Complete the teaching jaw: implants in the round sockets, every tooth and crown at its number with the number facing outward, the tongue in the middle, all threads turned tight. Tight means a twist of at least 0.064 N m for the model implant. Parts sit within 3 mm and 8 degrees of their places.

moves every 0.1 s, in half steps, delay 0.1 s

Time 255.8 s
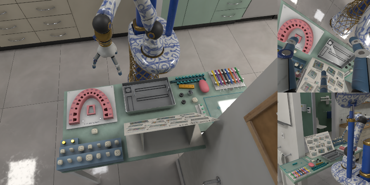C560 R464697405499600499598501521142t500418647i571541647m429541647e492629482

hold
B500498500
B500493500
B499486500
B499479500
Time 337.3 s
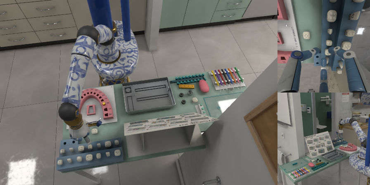C560 R438732314501599487484487402029t500478646i520511647m481511646e448651401

R513532473496458505500
R506532490497476504500
R500522500498490501500
R500512500
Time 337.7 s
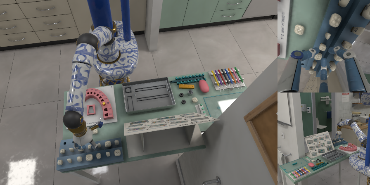C560 R439738310501599486506486401029t500478646i520511647m481511646e447655397

R500504500
hold
hold
R500510500
R500520500
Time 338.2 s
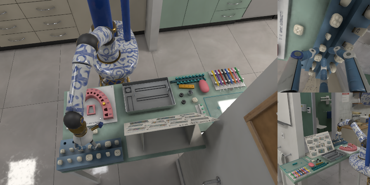C560 R439739310502599486506485401029t500478646i520511647m481511646e447656397

R500526500
R500526500
R500522500
R500514500
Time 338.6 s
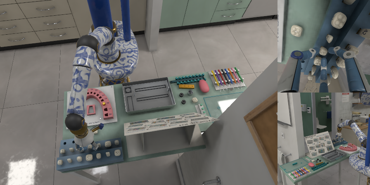C560 R439744310502599486506486401029t500478646i520511647m481511646e447657396

R500506500
hold
hold
Rt500502500i497499500m502499500
Rt500504500i495498500m504498500
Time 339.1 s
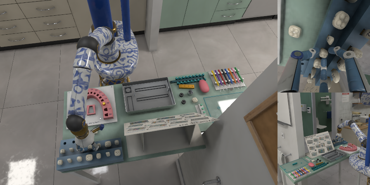C560 R439746310502599486506486401029t500478646i520511647m481511646e447658396

Rt500504500i495497500
Rt500504500i495497500m504498500
Rt500504500i495497500m504497500
Rt500501500i499499499m500499500
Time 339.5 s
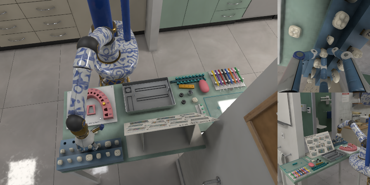C560 R439746310502599486506485401020t500482647i515509647m484509647e447658396

Rt500503498i494496496m505497497
Rt500508496i489493493m511494494
Rt500511495i486492492m514493492
R501494502
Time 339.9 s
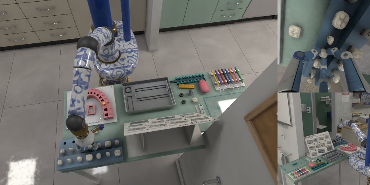C560 R439746310502599486506486401017t500483646i514508646m485508646e447658396

R500486500i487493493
R500478500m512494494
R498472501
R500466500
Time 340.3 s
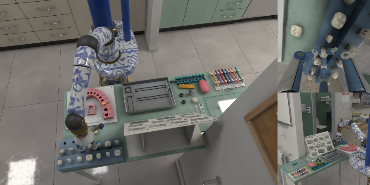C560 R439741310502599486506485401017t500484646i514508646m485508646e447656397

R501460502
R502450513500508500500
R504446529500518500500
R509458563502530499500
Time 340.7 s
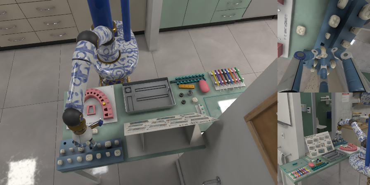C560 R440731313501599485499485401017t500484646i514508646m485508646e448650401

R517478595504542498500
R517488608504550500500
R516490611504554500500
R518490610503558501500
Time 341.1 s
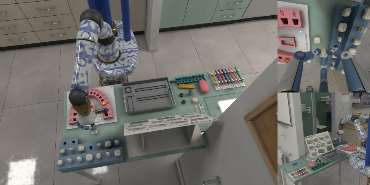C560 R443727336497599487464486408017t500484646i514508646m485508646e454635419

R519490612503560501500
R519490612502558499500
R516492611503556501500
R516492611503552501500
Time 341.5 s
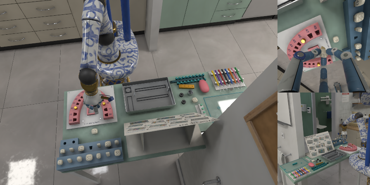C560 R446725360492599489428486432017t500484646i514508646m485508646e456626439

R516496606501548502500
R511520580501538502500
R508546547501526502500
R504554521
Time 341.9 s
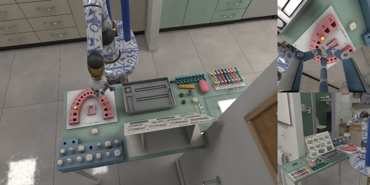C560 R448730378488599490412485456017t500484646i514508646m485508646e453623451

R501546506502504499500
R500528500
R500514500
hold
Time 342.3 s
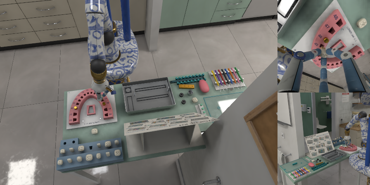C560 R449737378488599491411486457017t500484646i514508646m485508646e455624447

hold
hold
R500502500
R499504503499502498500
R499506503
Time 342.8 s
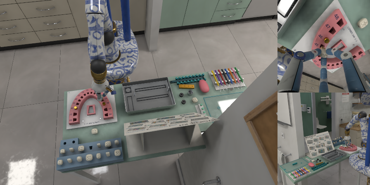C560 R449738379489599491410486458017t500484646i514508646m485508646e455624447

R499508503
R500510500
R500510500
R500510500
